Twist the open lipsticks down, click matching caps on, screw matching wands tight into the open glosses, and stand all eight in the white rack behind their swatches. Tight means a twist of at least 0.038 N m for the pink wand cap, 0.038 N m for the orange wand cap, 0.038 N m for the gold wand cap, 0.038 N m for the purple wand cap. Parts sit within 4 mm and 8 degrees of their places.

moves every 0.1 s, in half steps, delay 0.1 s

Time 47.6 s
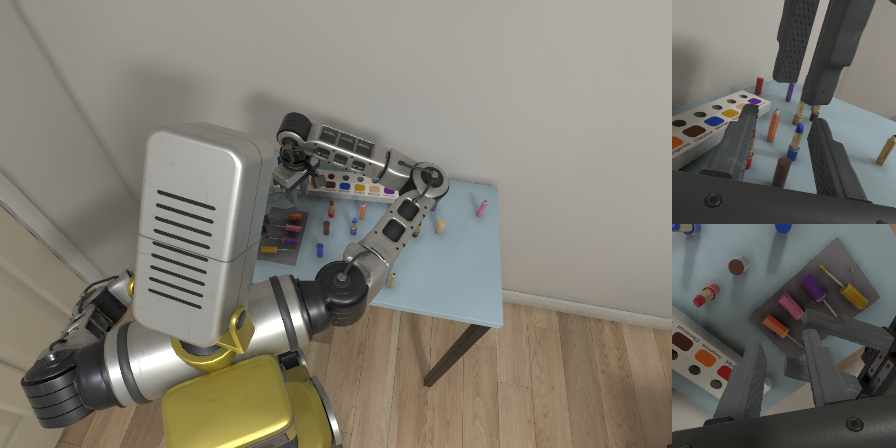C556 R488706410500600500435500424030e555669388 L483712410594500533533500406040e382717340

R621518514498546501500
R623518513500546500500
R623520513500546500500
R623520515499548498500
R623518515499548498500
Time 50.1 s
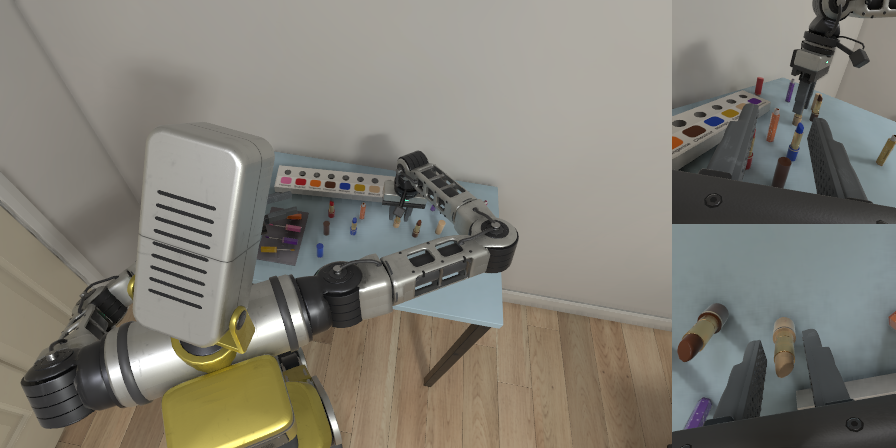C556 R554740418500600500401500511028e580666354 L483712410594500533533500406040e382717340

hold
R498496501
R496480499
R489456499500496500500
R470430498500480500500
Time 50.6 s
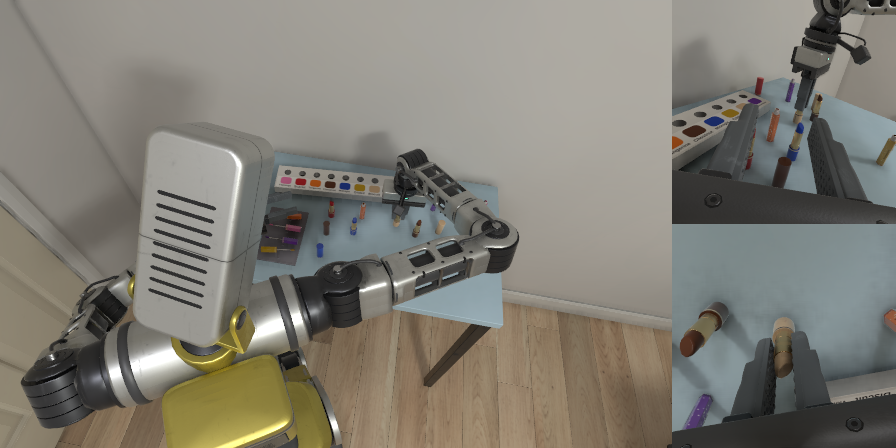C556 R553737418500600500401500510014e580666353 L483712410594500533533500406040e382717340

R446416497498464501500
R416424495498454501500
R390440493500452500500
R379450490500450500500
R375454492500448500500e460510575 Le500500500
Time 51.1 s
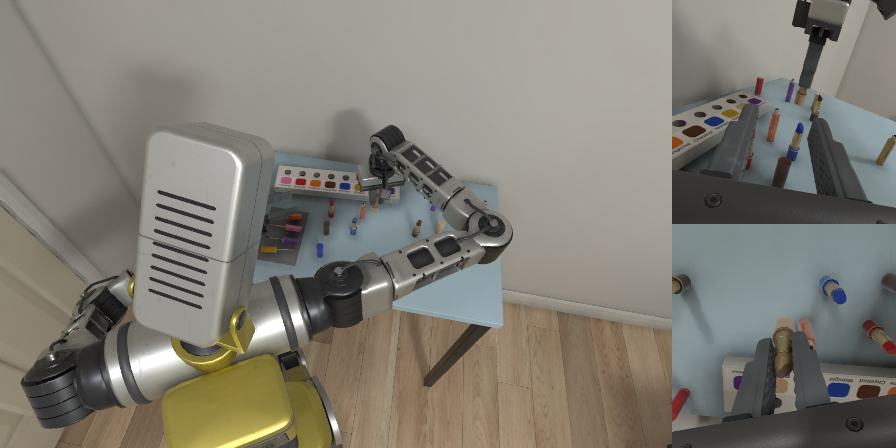C556 R532718417500600500403500474014e578667359 L483712410594500533533500406040e382717340

R375456492500450500500
R375456492500452500500
R375462487498452501500
R377468485498452501500
R390480480501454502500
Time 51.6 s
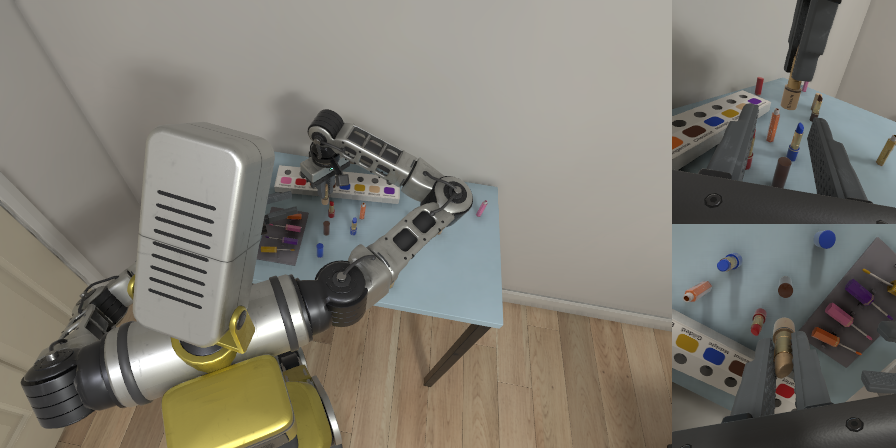C556 R499707414500600500425500434014e564669380 L483712410594500533533500406040e382717340

R408492478501460502500e438496548
R437498481500474500500e454494532
R458502487
R481504494
R495502497501500502500
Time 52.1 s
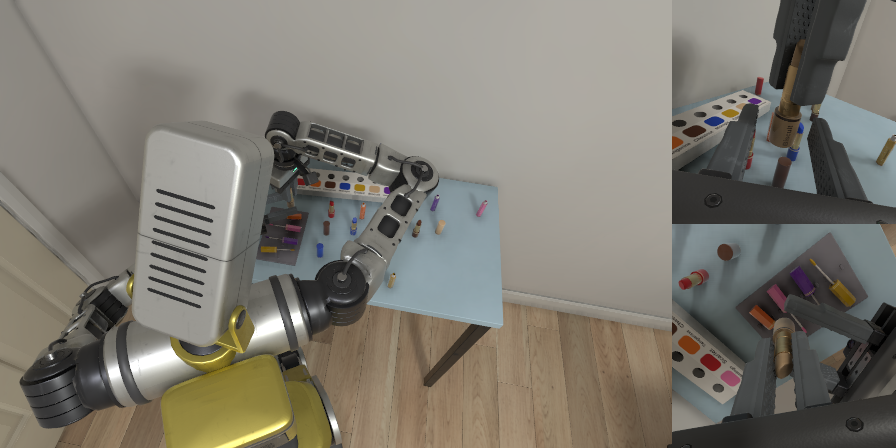C556 R480705409501600500444500417014e548668393 L483712410594500533533500406040e382717340

hold
hold
L500500500500500500460
hold
hold
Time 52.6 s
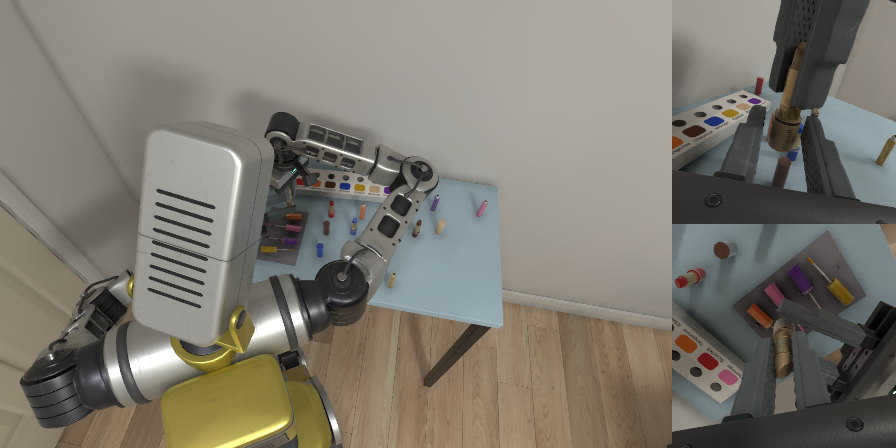C556 R480705409500600500444500417014e548668393 L483712410594500533533500406019e382717340

hold
R500500500500506500500
R500500500500542500500
R500500500499582498500
R500500500499602498500
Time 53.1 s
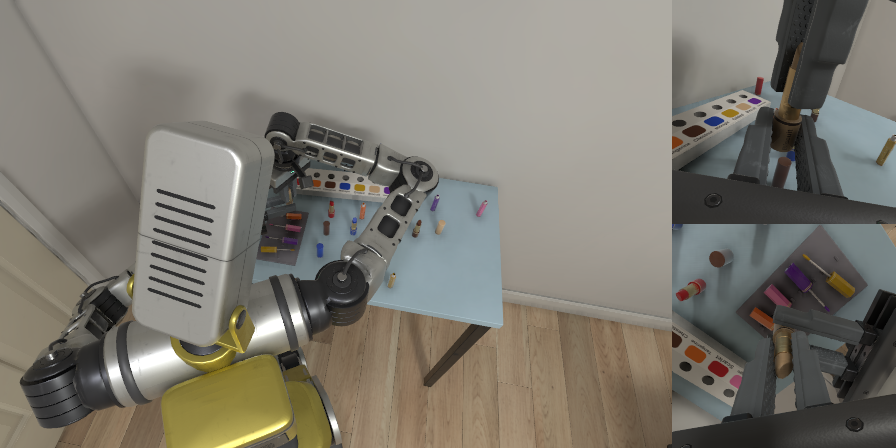C556 R480705409500600500428500431014e548668393 L483712410594500533533500406018e382717340

R500500500500604500500
R500500500500604500500e500492500
R498500501500604500500
R498500501500604500500
R500500500500606500500
